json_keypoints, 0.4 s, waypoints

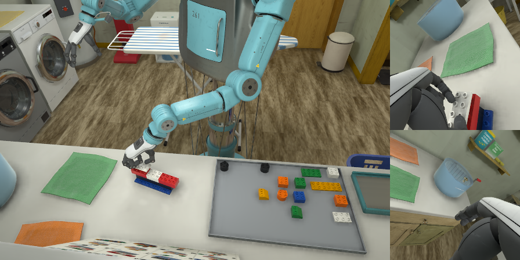R 476 -309 282, 0 0 -100, 100 0 0, 96, tips 15 -12 123, 21 106 124, 4 106 125. L 564 131 63, 0 0 -100, -92 39 0, 16, tips 17 -25 107, 18 -67 108, 7 -45 63. Base. Camera 823 729 794, -48 -56 -68, -73 68 -5
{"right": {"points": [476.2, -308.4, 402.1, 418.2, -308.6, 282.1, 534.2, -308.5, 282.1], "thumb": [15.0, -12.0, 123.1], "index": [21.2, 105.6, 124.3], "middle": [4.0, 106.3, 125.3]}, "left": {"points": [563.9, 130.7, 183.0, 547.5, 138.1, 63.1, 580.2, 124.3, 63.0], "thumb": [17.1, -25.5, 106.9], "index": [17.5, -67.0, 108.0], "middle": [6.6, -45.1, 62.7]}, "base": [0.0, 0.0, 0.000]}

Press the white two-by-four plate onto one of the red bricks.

{"right": {"points": [476.0, -308.1, 402.2, 418.0, -308.3, 282.2, 534.0, -308.2, 282.2]}, "left": {"points": [565.8, 128.9, 182.9, 556.9, 133.0, 62.9, 575.6, 125.1, 62.9], "thumb": [17.1, -30.0, 104.9], "index": [18.5, -60.5, 106.0], "middle": [6.6, -45.1, 63.0]}, "base": [-0.1, 0.1, 0.000]}
